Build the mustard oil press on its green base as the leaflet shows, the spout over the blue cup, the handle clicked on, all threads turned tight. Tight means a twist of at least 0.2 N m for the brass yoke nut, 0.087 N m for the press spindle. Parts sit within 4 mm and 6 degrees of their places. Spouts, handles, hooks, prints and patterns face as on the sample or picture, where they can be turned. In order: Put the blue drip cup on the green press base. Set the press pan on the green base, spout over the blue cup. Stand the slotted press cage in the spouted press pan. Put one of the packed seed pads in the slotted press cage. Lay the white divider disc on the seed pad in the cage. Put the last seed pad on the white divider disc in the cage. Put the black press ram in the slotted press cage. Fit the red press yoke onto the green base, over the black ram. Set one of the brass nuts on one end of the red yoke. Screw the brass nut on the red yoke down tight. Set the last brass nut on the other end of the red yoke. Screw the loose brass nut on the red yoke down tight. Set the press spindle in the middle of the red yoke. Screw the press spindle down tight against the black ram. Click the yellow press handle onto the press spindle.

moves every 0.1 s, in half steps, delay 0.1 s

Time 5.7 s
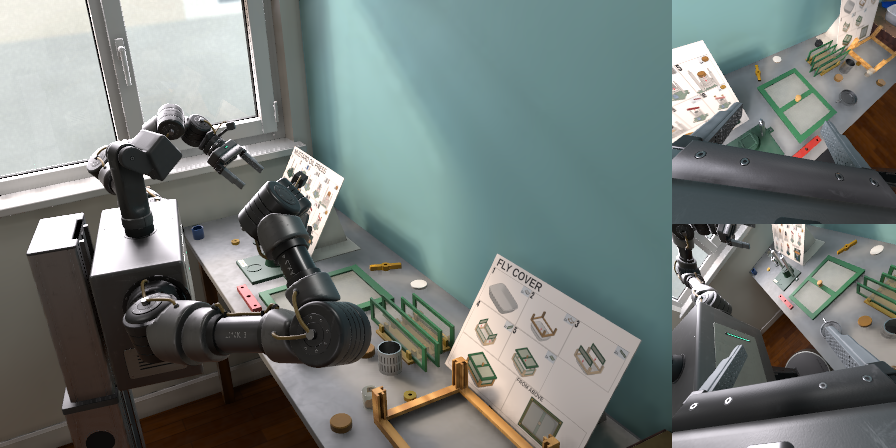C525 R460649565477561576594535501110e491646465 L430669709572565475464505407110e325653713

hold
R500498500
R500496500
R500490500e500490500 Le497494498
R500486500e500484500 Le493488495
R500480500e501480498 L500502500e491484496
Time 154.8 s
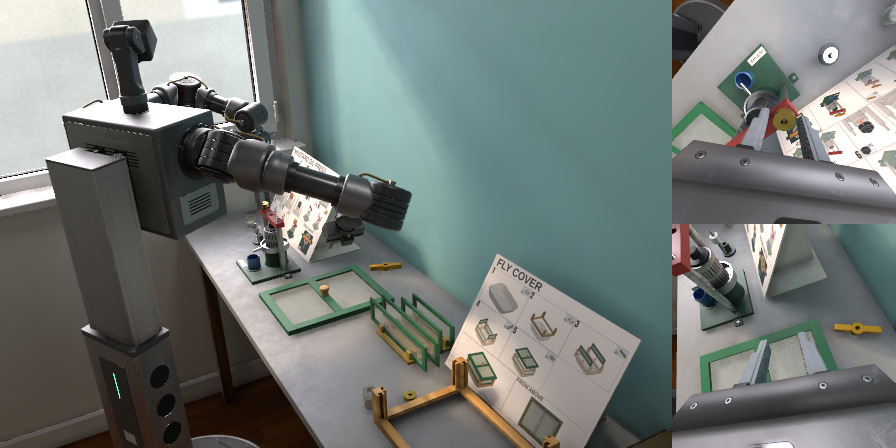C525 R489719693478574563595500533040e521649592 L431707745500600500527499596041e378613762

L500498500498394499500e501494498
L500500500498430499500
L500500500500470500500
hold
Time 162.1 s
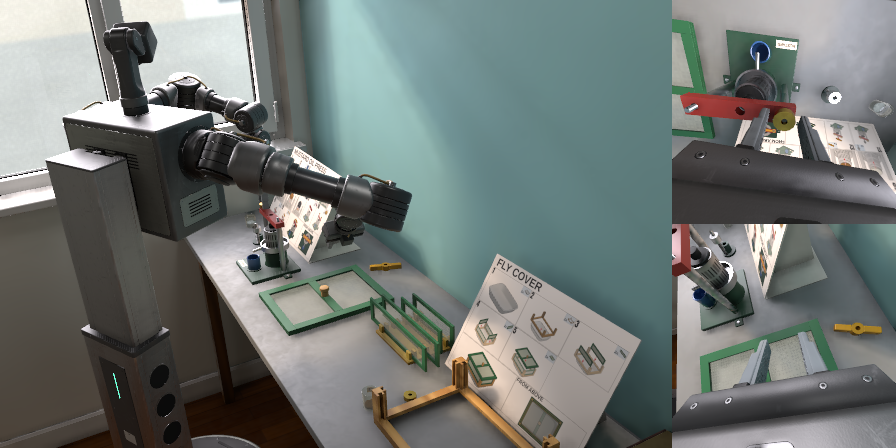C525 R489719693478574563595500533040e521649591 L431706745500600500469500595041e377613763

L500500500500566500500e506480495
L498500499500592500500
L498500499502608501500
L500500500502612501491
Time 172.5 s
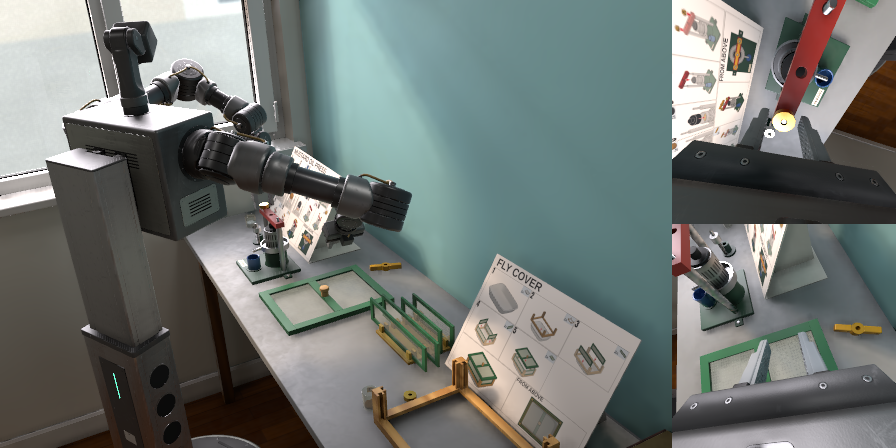C525 R489719693478574563595500533040e521649592 L431707745500600500426500432041e380605760

L500500500500388500500
L500500500500390500500
L498500499500390500500
L498500499500390500500
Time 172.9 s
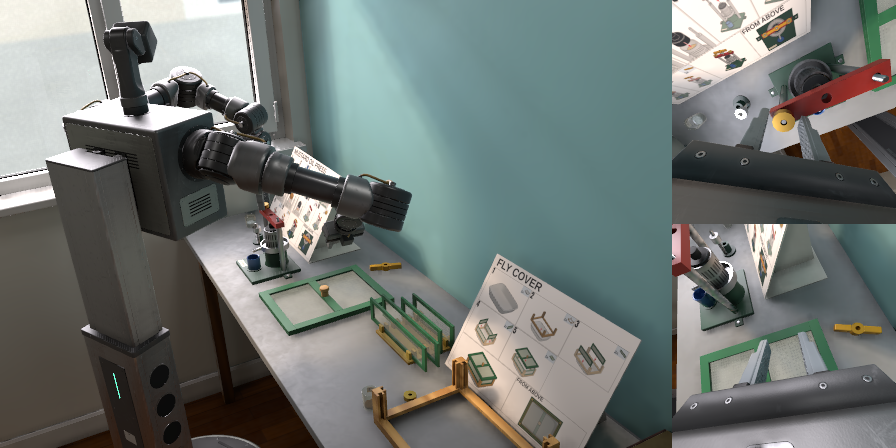C525 R489719693478574563595500533040e521649592 L431707745500600500495500400041e378611762

L500500500500388500500
L500500500500390500500e499502502
L500500500500390500500
L500498500500390500500e500492500
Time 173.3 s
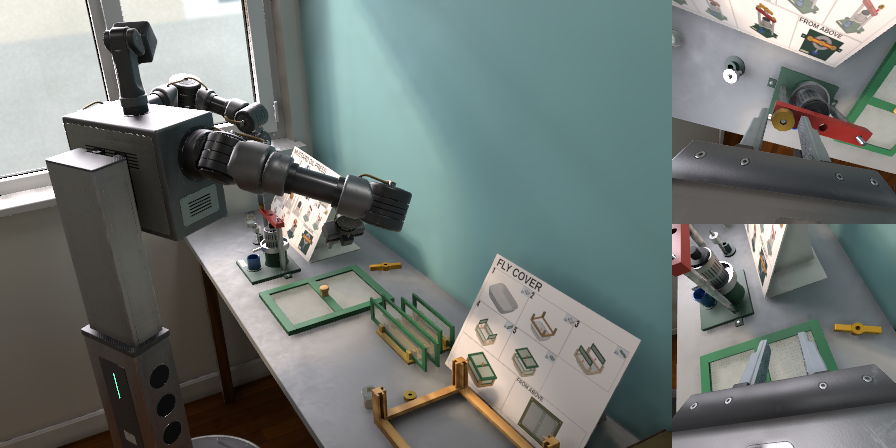C525 R489719693478574563595500533040e521648592 L431707745500600500565500424041e378613763

L500500500500388500500e500498500
L500500500500388500500e500498500
L500500500500388500500e500496500
L500500500500388500500
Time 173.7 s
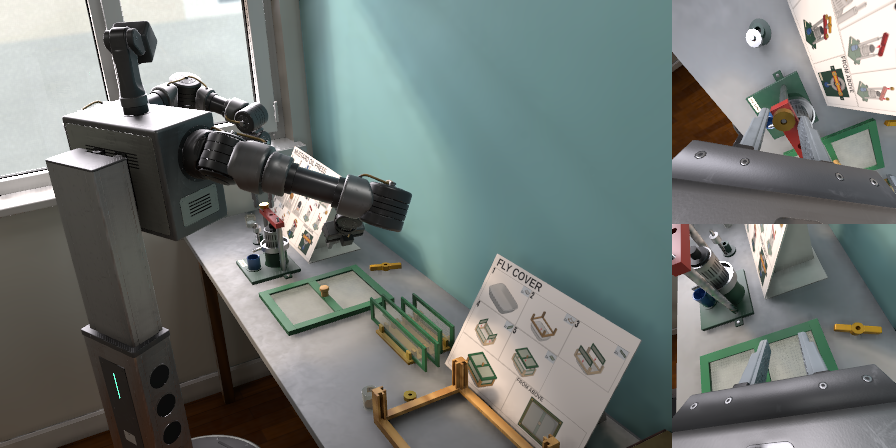C525 R489719693478574563595500533040e521649592 L431707745500600500600500492041e378613763

L500498500500390500500e500494500
L498500499500390500500
L500498500500388500500e500492500
L498502499500388500500e499498502
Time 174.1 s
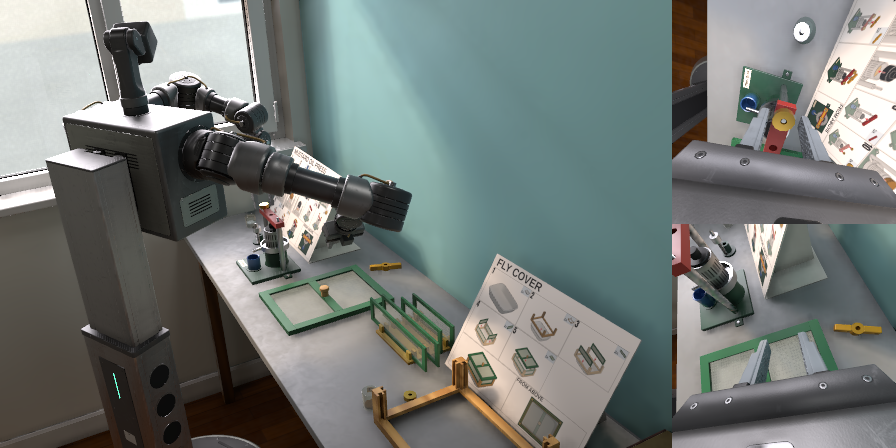C525 R489719693478574563595500533040e521649591 L431707745500600500577500564041e378613763

L500500500500390500500e499498502
L498500499500390500500e499500502
L499500502500388500500
L500500500500394500500e500492500
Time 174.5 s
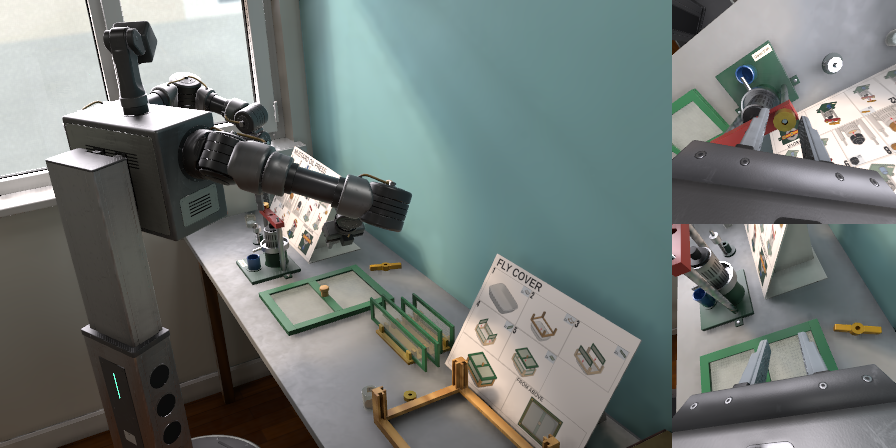C525 R489719693478574563595500533040e521648592 L431707745500600501511499599041e378613763

L500500500498430499500
hold
hold
L498502499500500500500
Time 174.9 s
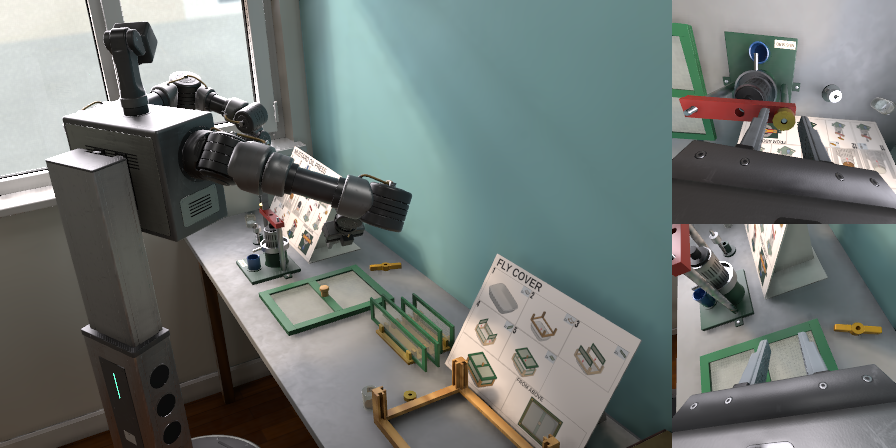C525 R489719693478574563595500533040e521649591 L431707745501600500471500596041e378612763

hold
hold
L500500500500516500480
L500498500500534500500
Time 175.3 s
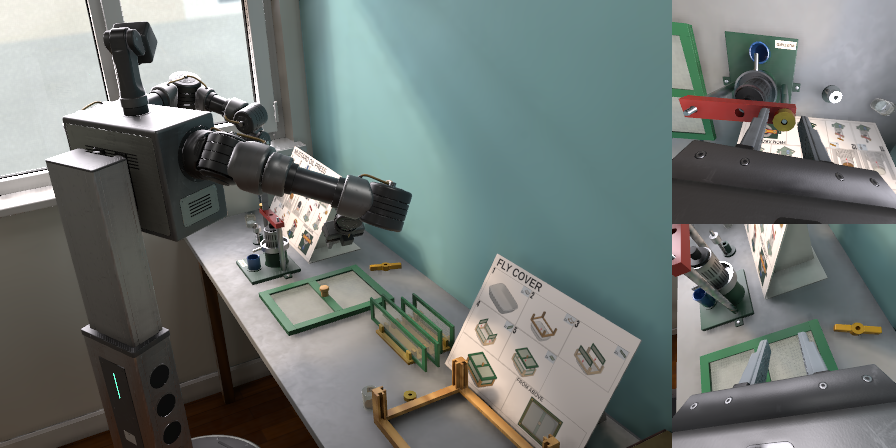C525 R489719693478574563595500533040e521649591 L431707745501600500471500596041e378612763

L500498500500564500500e507478493
L500500500500592500500
L500500500502608501500
L500500500502612501500
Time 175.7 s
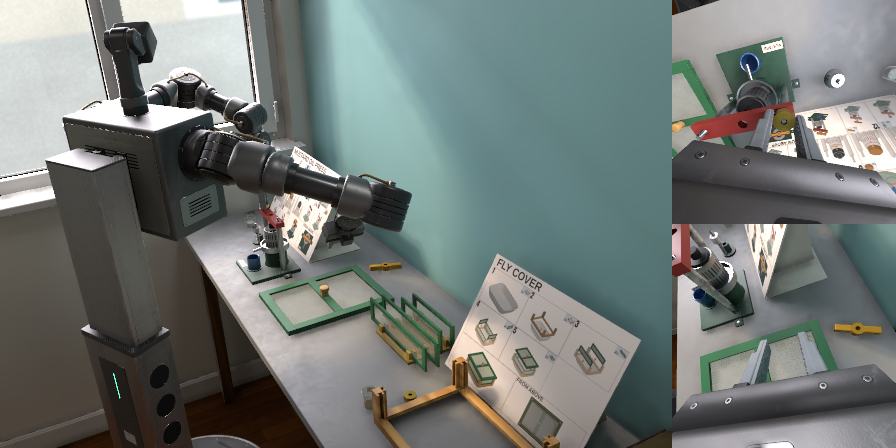C525 R489719693478574563595500533040e521649592 L431707745500600500520500598029e379608761

L500500500502612501500e510472490
L500500500500610500490
L500500500500612500500
L500500500500610500500e513472485
